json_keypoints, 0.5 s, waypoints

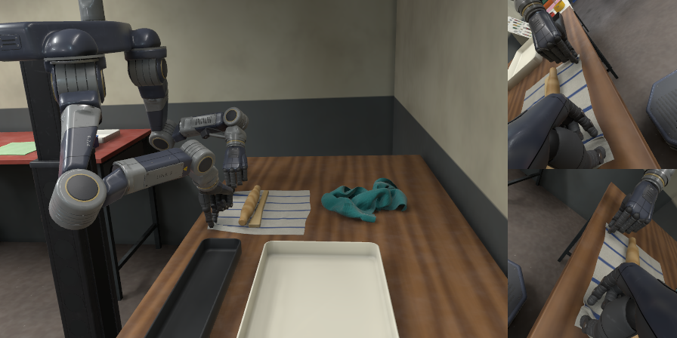R 322 -61 865, 0 -1 -100, 8 100 -1, 6, tips 14 32 124, 15 63 125, 7 43 74, -10 40 66, -22 39 59. L 325 185 865, 0 1 -100, -8 100 1, 7, tips 15 -31 124, 15 -62 125, 7 -44 74, -10 -40 66, -21 -39 60. Base. Camera 639 -1202 1351, -16 95 -28, 99 15 -6
{"right": {"points": [322.0, -60.2, 984.7, 320.9, -74.4, 864.8, 323.2, -48.1, 864.5], "thumb": [14.4, 31.7, 123.9], "index": [15.3, 62.9, 124.8], "middle": [6.7, 43.3, 74.2], "ring": [-9.9, 40.1, 66.0], "little": [-21.5, 39.1, 59.4]}, "left": {"points": [325.3, 183.6, 984.9, 324.0, 198.1, 865.0, 326.3, 171.4, 864.7], "thumb": [15.3, -30.8, 124.4], "index": [15.4, -61.7, 125.0], "middle": [6.5, -43.5, 74.0], "ring": [-10.0, -40.1, 66.2], "little": [-21.3, -39.1, 59.9]}, "base": [0.0, 0.0, 0.000]}

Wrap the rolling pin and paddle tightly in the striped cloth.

{"right": {"points": [322.9, -54.0, 980.7, 322.0, -65.8, 860.8, 323.7, -45.9, 860.5], "thumb": [15.3, 38.2, 123.8], "index": [16.7, 55.2, 125.3], "middle": [6.6, 43.3, 74.4], "ring": [-10.0, 40.1, 66.2], "little": [-21.3, 39.1, 59.4]}, "left": {"points": [326.2, 176.3, 981.7, 325.1, 188.1, 861.9, 326.7, 168.2, 861.6], "thumb": [15.3, -39.0, 124.5], "index": [16.3, -52.9, 125.3], "middle": [6.1, -43.6, 74.8], "little": [-21.0, -39.1, 60.0]}, "base": [-0.1, 0.2, 0.000]}
